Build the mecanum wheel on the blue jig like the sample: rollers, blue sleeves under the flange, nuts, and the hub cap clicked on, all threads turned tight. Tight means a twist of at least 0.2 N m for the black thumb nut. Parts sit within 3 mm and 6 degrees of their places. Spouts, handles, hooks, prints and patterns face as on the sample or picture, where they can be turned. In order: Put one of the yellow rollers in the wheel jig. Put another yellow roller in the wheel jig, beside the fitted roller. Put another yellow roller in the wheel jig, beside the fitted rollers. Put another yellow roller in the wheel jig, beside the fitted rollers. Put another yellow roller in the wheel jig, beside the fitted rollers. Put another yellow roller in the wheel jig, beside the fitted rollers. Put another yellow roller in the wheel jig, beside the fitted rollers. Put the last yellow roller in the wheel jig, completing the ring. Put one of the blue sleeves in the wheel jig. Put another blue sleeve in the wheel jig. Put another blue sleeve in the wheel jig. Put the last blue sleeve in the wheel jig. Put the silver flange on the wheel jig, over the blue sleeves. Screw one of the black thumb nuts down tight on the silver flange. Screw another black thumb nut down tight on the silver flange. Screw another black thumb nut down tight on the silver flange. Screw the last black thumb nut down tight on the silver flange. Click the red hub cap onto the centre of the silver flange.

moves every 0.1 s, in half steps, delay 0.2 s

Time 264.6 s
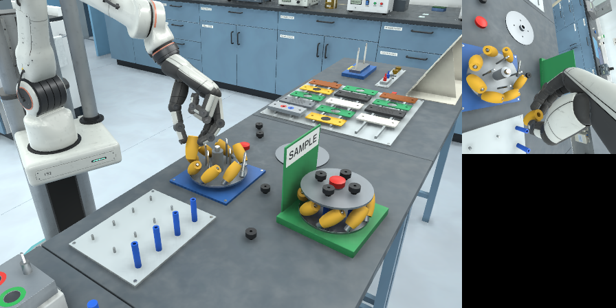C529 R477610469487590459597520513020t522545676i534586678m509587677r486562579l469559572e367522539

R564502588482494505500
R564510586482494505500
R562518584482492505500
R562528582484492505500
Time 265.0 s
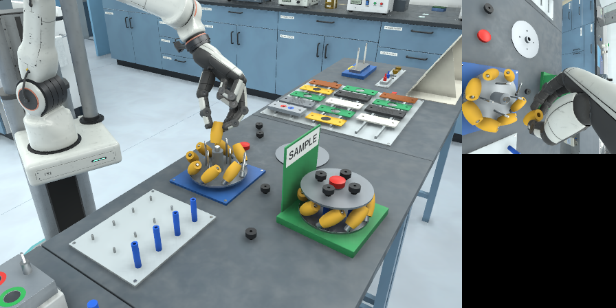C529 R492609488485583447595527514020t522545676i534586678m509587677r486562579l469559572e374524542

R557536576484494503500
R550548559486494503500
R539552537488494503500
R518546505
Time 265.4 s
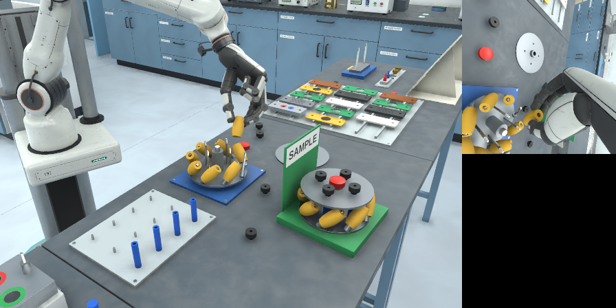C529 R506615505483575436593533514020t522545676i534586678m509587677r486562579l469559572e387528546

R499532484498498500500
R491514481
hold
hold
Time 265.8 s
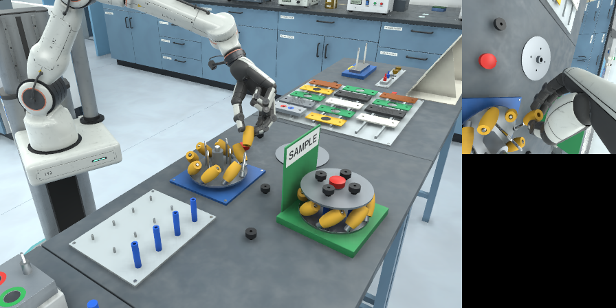C529 R512624508483570431592536514020t522545676i534586678m509587677r486562579l469559572e395532547

hold
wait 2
R498498498
R496498496
hold
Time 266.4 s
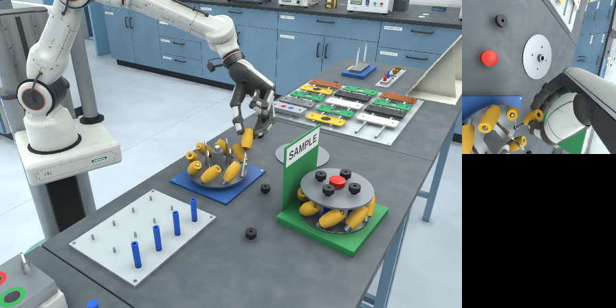C529 R511625507484571431592536515020t522545676i534586678m509587677r486562579l469559572e394532547

hold
hold
R496506494498498498500
R491514487496498498500
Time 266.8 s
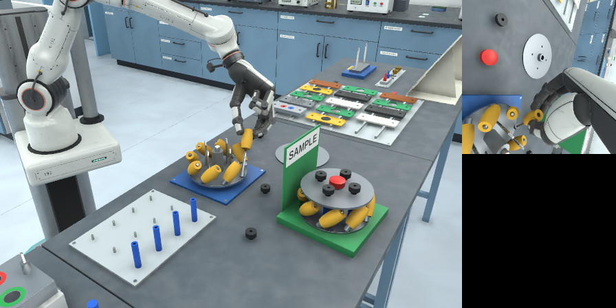C529 R511625506484571431592535515020t522545676i534586678m509587677r486562579l469559572e394532547

R491518481
R493518480
R490528471
R489536463
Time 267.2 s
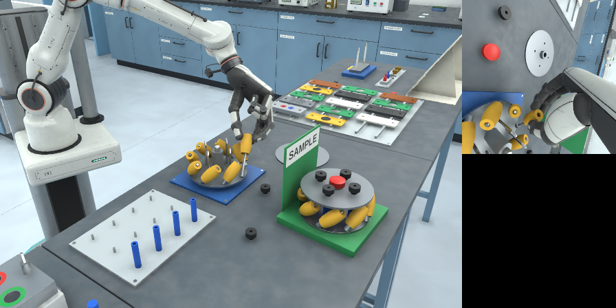C529 R510628503485570430592535515020t522545676i534586678m509587677r486562579l469559572e394532546

R489534463
R490528471
R493514484
hold
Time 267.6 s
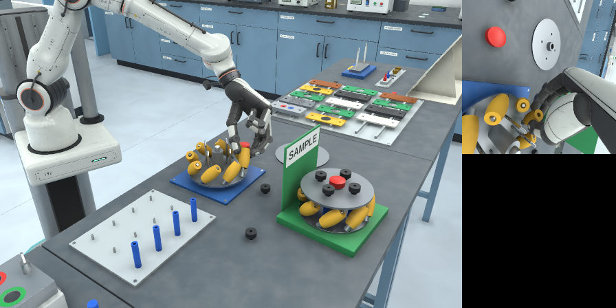C529 R508636496485570430592535515020t522546676i534586678m509588677r486562579l469559572e395533544

hold
hold
Rt500508498i500496499
R498496502t500503500i500499500m500499500
Rt500499500i500501500m500501500
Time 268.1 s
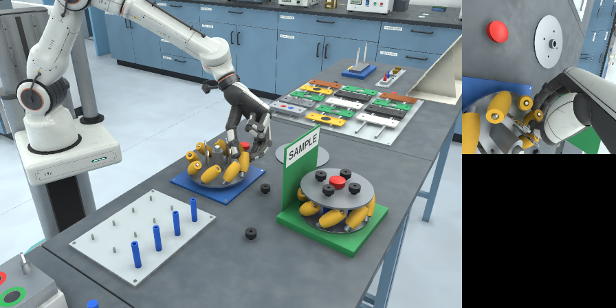C529 R508637494485570430592535515020t522545676i534586678m509588677r486562579l469559572e396533543

R498494504t500499500m500501500
R499484512t500498500i500502500m500502500
R502474524
R504470528
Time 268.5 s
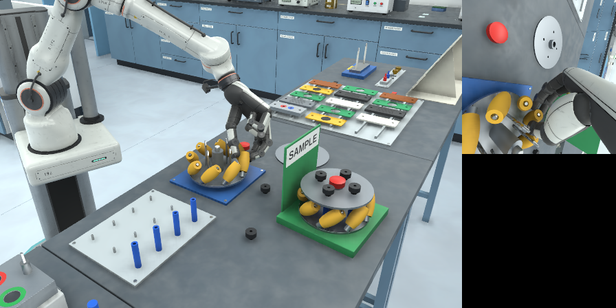C529 R508637495485570430592535515023t522544676i534588678m509589678r486562579l469559572e396533543

R504472526i500502500m500501500r500497504l501498503
R501482514t500499500r500498504l501497505
R498494504r500497509l501497508
Rr500499506
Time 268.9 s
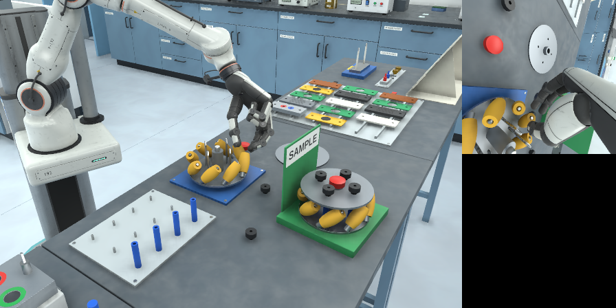C529 R509631500485570430592535515026t522543676i534590678m509591678r486559582l469558574e394532545

Rl500500504
R496496498t500502500i499497500m500497500r500499506l501500504
R491482489504504496500i499499500m500499500r500499505
R484466475508508493500t500506499i499497499m499497499r500500501l501500500
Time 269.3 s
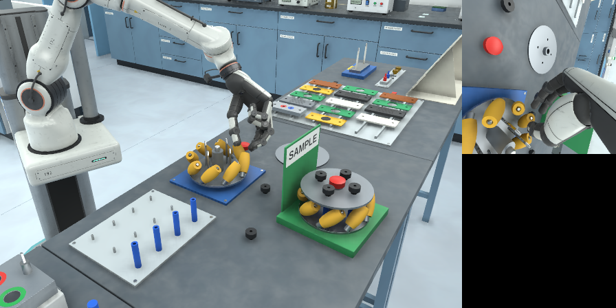C529 R509631500485570430592535515027t522542676i534591678m509591678r486558589l469556582e394532545

R475452456515514491500t500503500i500498500m500497500r500500501l500500501
R468450442519520489500t500502500i500498500m500498500r499500500l501500500
R463452434521524485500t499499501i501500501r500500501l500500501
R461462432521524485500t500501500i500499500m500499500
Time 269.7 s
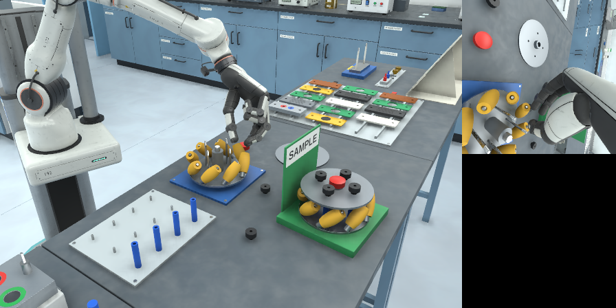C529 R506624494484576437595529510019t522547676i533587678m509587678r486557593l470555584e390530543

R461472432521524487500t499500500m500500501
R461480432521524487500m500500501
R459486433521524487500t500499500m500501500
R459490433521524485500m500500499
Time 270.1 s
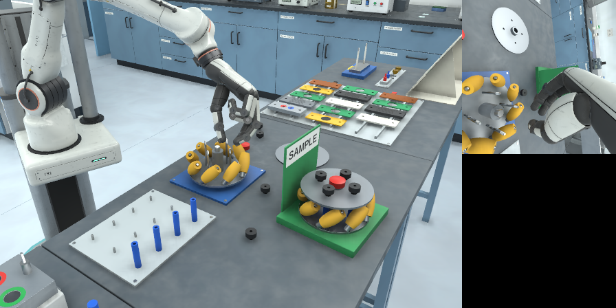C529 R498617480483587453598517496018t521547676i533586678m509587678r486557593l470555585e382526539

R459492431521524485500
R459494431521526487500
R459498433521524487500
R457502433519524487500
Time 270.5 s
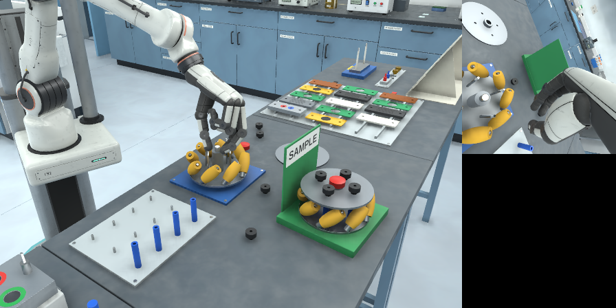C529 R489616466487595472598508481019t521546676i533586678m509587678r486557593l470555585e377525535

R457512433519524487500
R457526433521524485500
R460538437519522487500
R464542444515520489500
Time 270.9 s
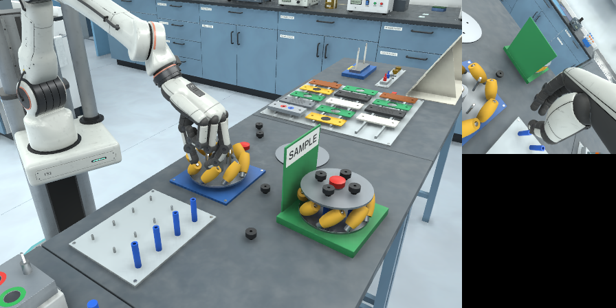C529 R481618453493599489593502464019t521546676i533586678m509587678r486557593l470555585e375526530

R478542465510512493500
R489536489502504496500
R496522500
R498504502498502500500
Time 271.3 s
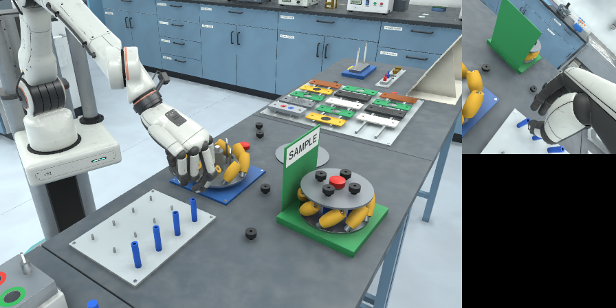C529 R476628443500600501588500453019t521546676i533586678m509587678r486557593l470555585e375527523

hold
hold
R498498500
hold
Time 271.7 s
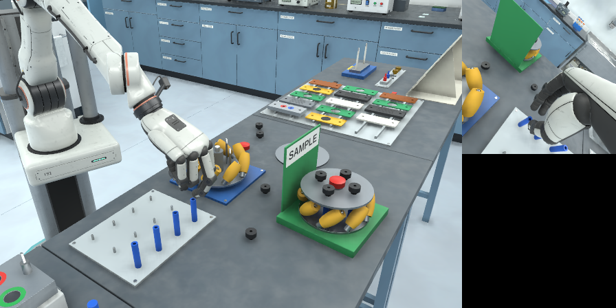C529 R475629443500600500588500452019t521546676i533586678m509587678r486557593l470555585e375528523

R498508500
R498526500
R496538500
R496540500
R498528500
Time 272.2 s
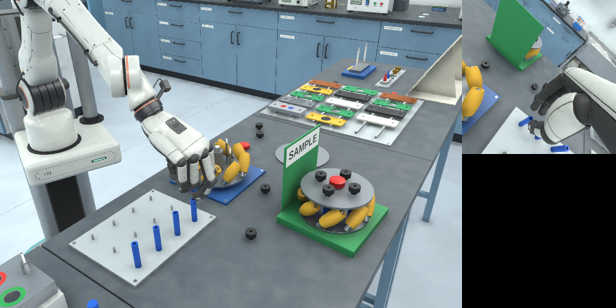C529 R476632443500600500588500453019t521546676i533586678m509587678r486557593l470555585e376528522

hold
hold
R496498502
hold
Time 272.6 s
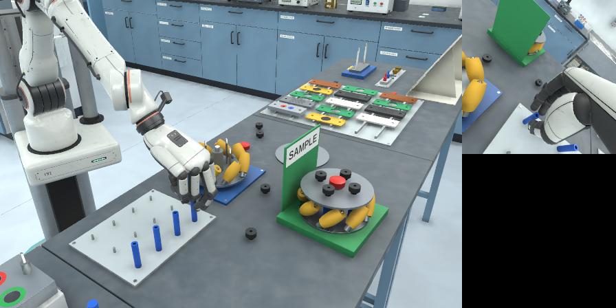C529 R476639443500600500588500453019t521546676i533586678m509587678r486557593l470555585e378529521

Rt500505500i500495500m500496500
hold
R498498500t500504500i500495500m500495500
Rt500504500i500495500m500495500
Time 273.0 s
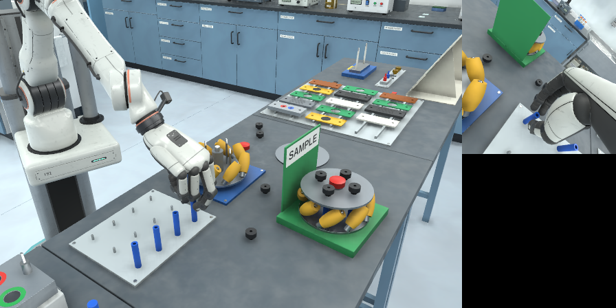C529 R475639443500600500588500453017t521547676i533585678m509586678r486557593l470555585e378529521

Rt500504500i500495500m500495500
Rt500499500i500494500m500495500
Rt500501500i500499500m499500500
Rt500506498i500499499m500500499r500500499l501500499
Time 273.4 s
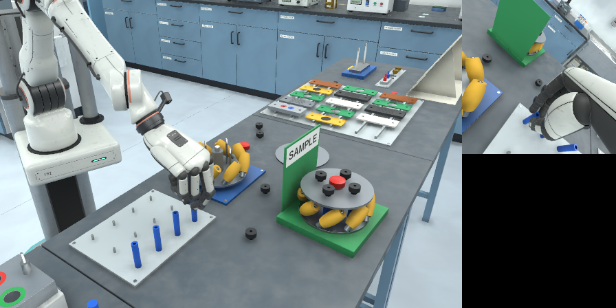C529 R476639443500600500588500453006t521552677i534579678m509579678r486557593l470555585e378529521

Rt501511497i499498498m500499498r500500496l501500496
Rt501511497i499495498m500496498
R496486502t501508497r500500496l501501496
R496466502r500500496l501501496
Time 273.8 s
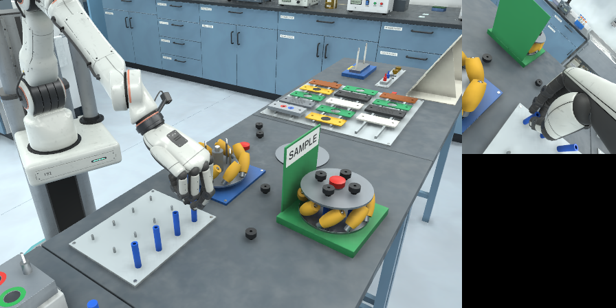C529 R476639443500600500588500453003t521554676i534578678m509579677r486557592l470555583e378529521

R500446506r500500496
R503434516r499501496l500501497
R509434538500504500500r499501496l500501497
R516440563500510498500
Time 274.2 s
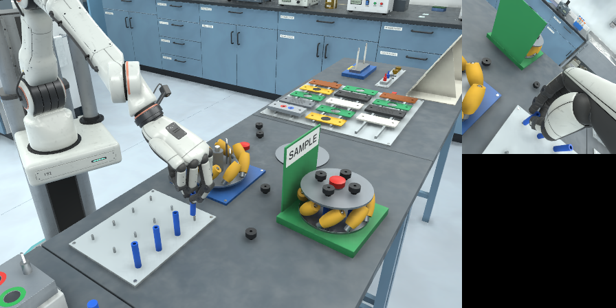C529 R476633444500600500588500452002t522554676i534577678m509578677r487557586l470557578e376528523

R524450581500512498500t500508498r500501497l500501497
R526456586498512500500
R524460589498512500500r500502498l500501498
R524462591500512498500
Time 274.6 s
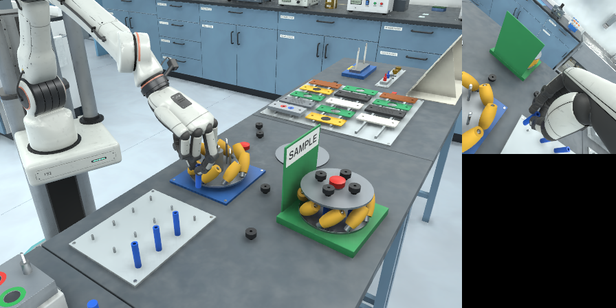C529 R480620456502600499585498447002t522554676i534577678m509578677r486558582l470558574e371524532

R524464591500512498500r499502499l500501499
R526464592500512498500
R526468592500512498500
R526472590500514498500
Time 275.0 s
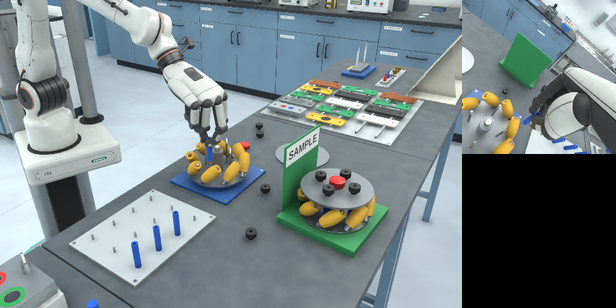C529 R486612475503600497579496439002t521554676i534577678m509578677r486560580l469559572e366522540

R526480588500514500500
R524488585502512500500
R518504565502508500500
R508522534
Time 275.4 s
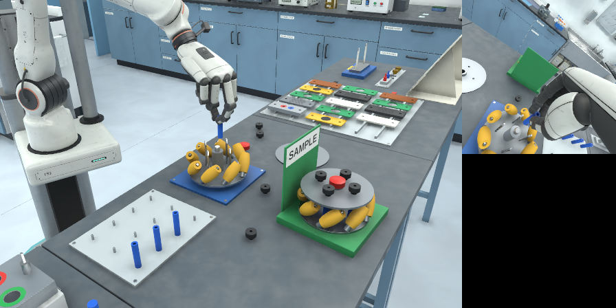C529 R492606494504600496573494432002t521554676i534577678m509578677r485560580l469560572e365521545

R501526510502500500500
hold
R496500498
hold
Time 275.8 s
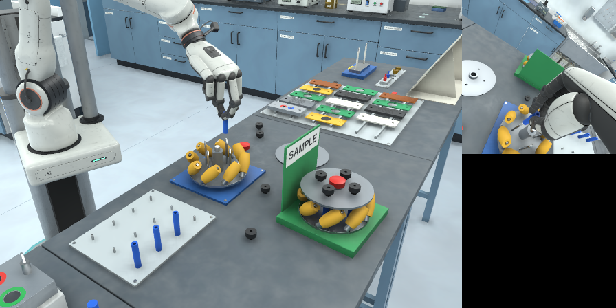C529 R495609504503600496570495429002t521554676i534577678m509578677r485560580l469560572e367522546

hold
R498508500500500498500
R496516500498500496500
R496520500
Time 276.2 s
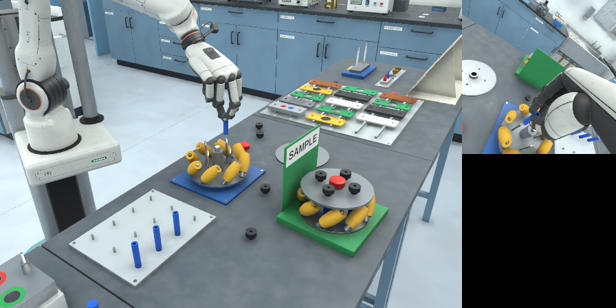C529 R495610504504600496570495429002t521554676i534577678m509578677r485560580l469560572e367522546

R496516500
R496514500
R498512500
hold
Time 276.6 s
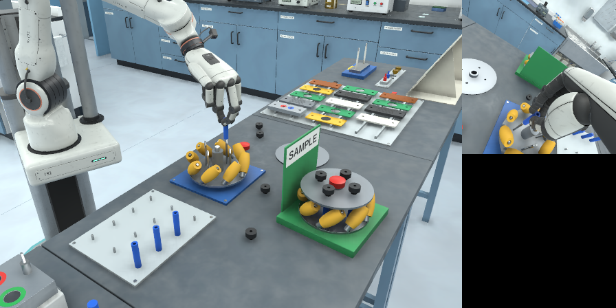C529 R495614504505600495570493429002t521554676i534577678m509578677r485560580l469560572e367522546

Rt501507498i498494498r500501499
hold
hold
R498522498
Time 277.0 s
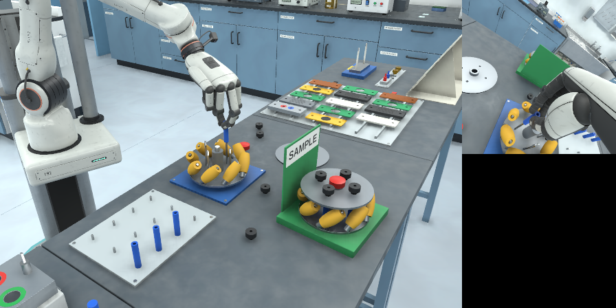C529 R495616504505600495570493429002t521554676i534577678m509578677r485561580l469560572e368522546

R498546498
R498562500
R498560500
R496552500
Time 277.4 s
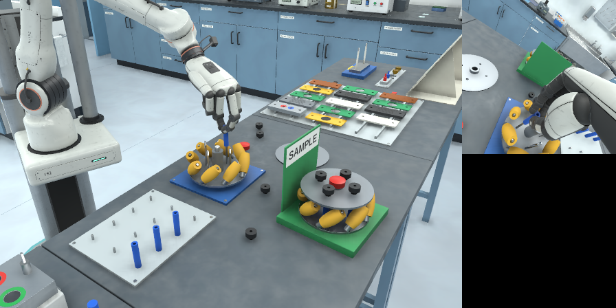C529 R495621503505600495570493429002t521554676i533577678m509578677r486561579l469560572e369522545

R496540500
R496522500
hold
hold
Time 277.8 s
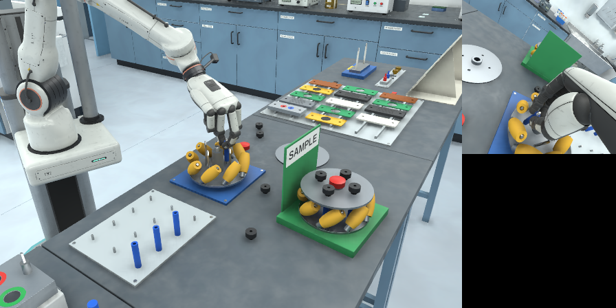C529 R495632503505600495570493429002t521554676i533577678m509578677r486561579l469560572e374523544

hold
Rt500506498i499496498m500498499
Rt500502500i500499500m500499500
R498496500t500499500i500501500m500501500
Rt500498500i500501500m500501500
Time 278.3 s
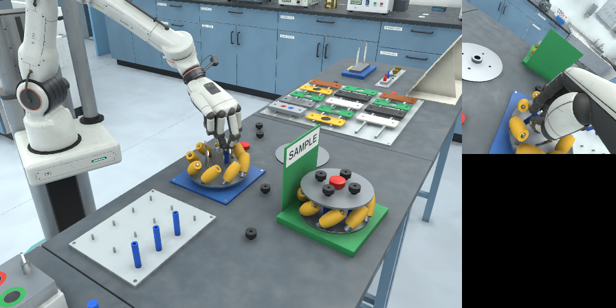C529 R495633503505600495570493429003t521554676i534578678m509579677r486561579l469560572e374523544

Rt500498500i500501500m500502500
R498494500t500498500i500502500m500502500
R498476500t500495500i500507500m500506500r500499502l500499502
R496456494500502500500i500507500
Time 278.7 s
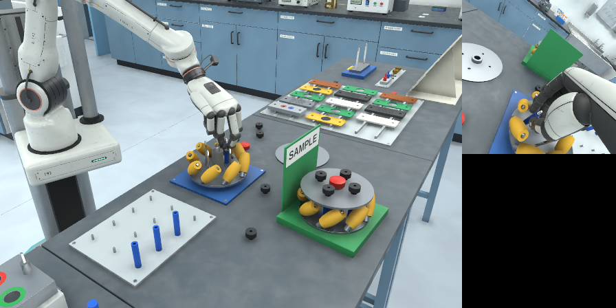C529 R495633503505600495570493429007t521552676i534580678m509581678r486561579l469560572e374523544

R486444471500508500500m500504500r500497508l501497507
R476444441502512500500t500498500r500498506l502496506
R468454418502518502500l501498507
R464466406502522502500r500498505l501500505
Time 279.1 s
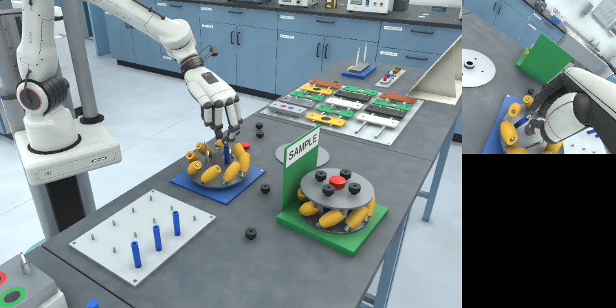C529 R493624499505600495567493426018t521547676i534587678m509586678r486558585l469557577e371523545

R461480400502522502500
R461490398502522502500r500500503l501500503
R459496397500524502500r500501502
R459498399500524502500r500501502
